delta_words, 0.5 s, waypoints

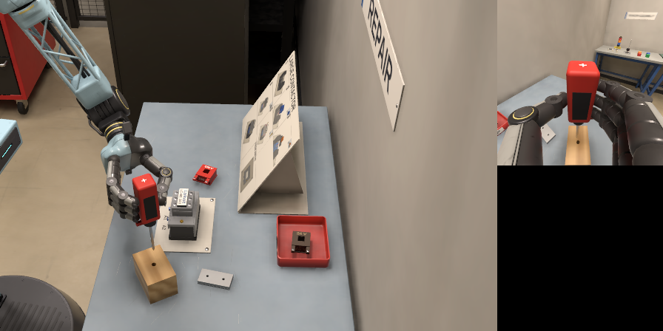R -210 918 935, 42 27 -87, -90 -1 -43, 36, tips 0 -31 175, 30 29 178, 0 29 178, -30 29 178. Base. Camera 1186, 1 66 75, 100 -1 0

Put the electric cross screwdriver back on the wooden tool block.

R left 1 down 33 near 6 tipaway 0 close 15t500520493i500488497m500487496r500485496 B500500500
